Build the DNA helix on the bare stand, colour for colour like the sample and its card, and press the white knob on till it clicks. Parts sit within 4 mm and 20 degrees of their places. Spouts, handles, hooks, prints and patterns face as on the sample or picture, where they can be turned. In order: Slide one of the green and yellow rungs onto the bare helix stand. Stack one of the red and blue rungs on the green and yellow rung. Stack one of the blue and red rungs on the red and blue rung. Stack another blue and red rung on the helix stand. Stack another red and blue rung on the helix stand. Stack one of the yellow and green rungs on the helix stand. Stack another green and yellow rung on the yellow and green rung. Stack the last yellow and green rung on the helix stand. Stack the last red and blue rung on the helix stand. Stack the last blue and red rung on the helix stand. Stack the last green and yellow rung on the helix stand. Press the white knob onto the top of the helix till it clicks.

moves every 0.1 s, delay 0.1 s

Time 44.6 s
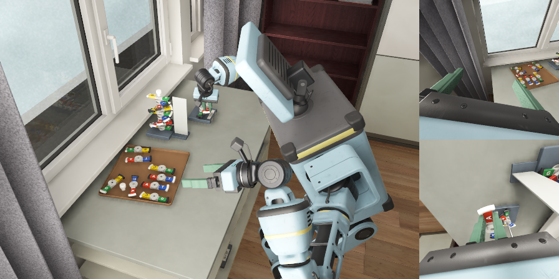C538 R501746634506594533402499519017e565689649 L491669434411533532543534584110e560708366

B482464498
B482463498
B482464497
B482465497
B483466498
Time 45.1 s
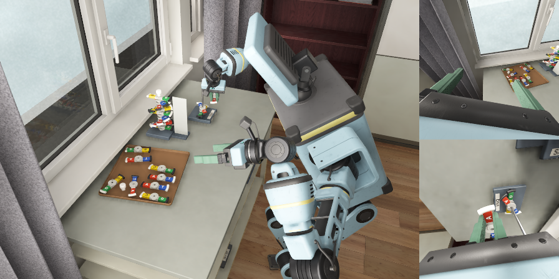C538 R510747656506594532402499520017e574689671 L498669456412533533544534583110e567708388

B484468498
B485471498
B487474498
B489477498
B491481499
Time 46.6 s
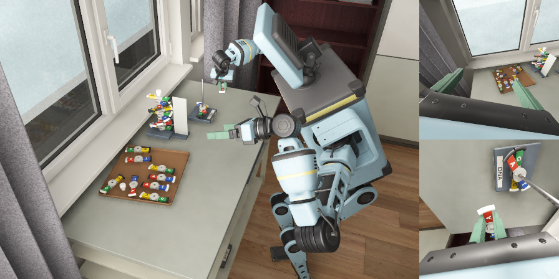C538 R520746680506594532402499522017e586689696 L506669481412533534545534583110e575708413

R500493504500509500500
R500491507500513500500
R500489508500516500500
R500488508500517500500
R499488508500518500500
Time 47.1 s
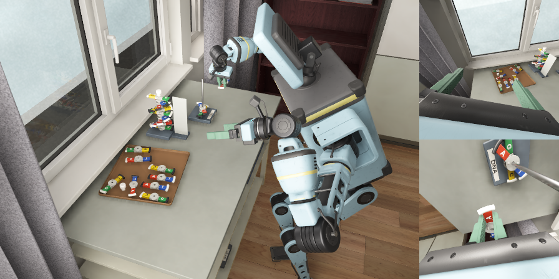C538 R520742684513595530410499543017e585689696 L506669481412533534545534583110e575708414

R499488507500518500500
R498489507501518500500
R498490506500518500500
R498491505500516500500
R498492505500514500500
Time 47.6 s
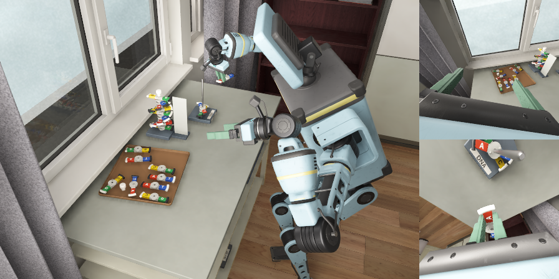C538 R519735687523595523430500571017e581691696 L506669481412533534545534583110e575708414

R498494504500512500500
R498495503500509500500e495499500
R499496502501506499500e497495499 Le502499499
R499498501500505500500e497496500
R499498502500506500500e498495500 Le500500499
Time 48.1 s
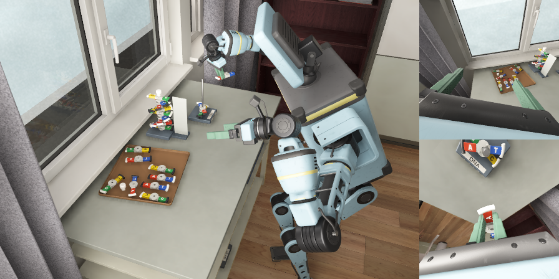C538 R519733689527594519444500583017e578691695 L506669481412533534545534583110e575707413

R499497502500506500500
R498496501500506500500
R498497502500508500500e497495499 Le500500499
R497495503500512500500
R495492504500516500500e494490498 Le500500499
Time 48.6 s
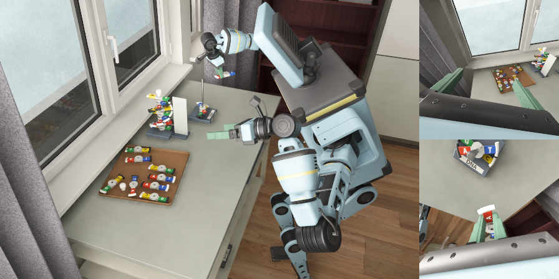C538 R518731690529595515455500589017e577689695 L506669481412533534545534583110e575707413

R495493504500518500500e493490497
R494492504500520500500e492490498 Le498501501
R492492503500519500500e491491497
R491493503500518500500
R490493503500518500500
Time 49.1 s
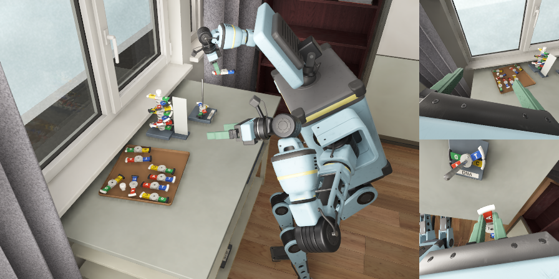C538 R514727692532595503488501599017e573684694 L506669481412533534545534583110e575707413

R489494503500518500500
R488495502501518500500
R488496501500518500500
R487497500500518500500
R486498500500518500500
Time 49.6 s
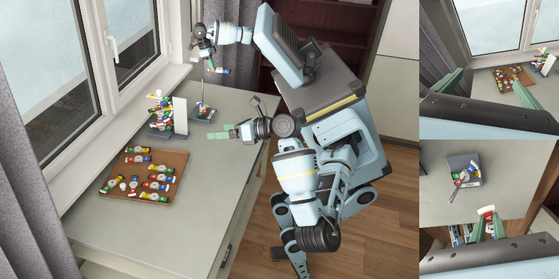C538 R508724693532594491523501597017e567681691 L506669481412533534545534583110e575707413

R485498500500518500500
R485499499500517500500
R486500499500515500500e489494494
R488500499500513500500
R491500499500510501500
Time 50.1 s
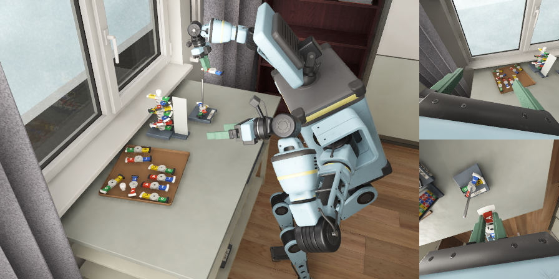C538 R500724692528594481553501585017e560679688 L506669481412533534545534583110e575707413

R495501499500506500500
hold
R499500500
hold
hold
hold
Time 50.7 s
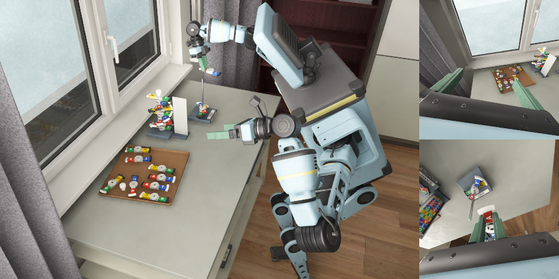C538 R498724692526594479559501581017e558678687 L506669481412533534545534583110e575707413

R495501496
R489501490
R483502484501501501500
R479503482
R481503484
